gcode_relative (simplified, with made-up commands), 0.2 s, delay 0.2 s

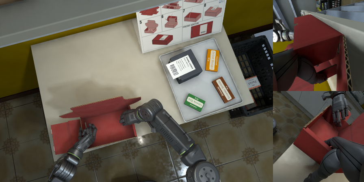R 615 -104 21, 0 -12 -99, 0 99 -12, 81, tips 13 -10 103, 18 89 104, 4 89 105, -11 90 103, -23 86 87. L 629 110 47, 87 6 -49, -7 100 0, 30, tips 13 -18 105, 20 -60 105, 5 -60 105, -8 -34 55, -18 -33 50. Base. Camera 538 -101 1052, 20 -4 -98, -21 -98 0

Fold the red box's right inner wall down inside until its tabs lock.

T1 G91 G1 X-0.7 Y1.7 Z1.1 A-0.3 B0.1 C-0.5 S80.1
T2 G91 G1 X-7.4 Y15.9 Z15.9 A-4.1 B5.4 C0.9 S29.5
T2 M100 (thumb) -0.1 0.3 -1.0
